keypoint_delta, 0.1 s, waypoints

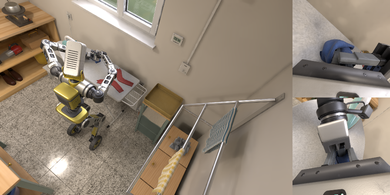R -398 1254 1394, -69 60 40, 0 -55 84, 33. L -357 1280 1413, 81 49 33, 59 -68 -45, 9. Base. Camera 2195, 14 80 58, 98 -18 0

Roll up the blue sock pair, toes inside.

R500500500 L503502501503497499498503503 B500500500
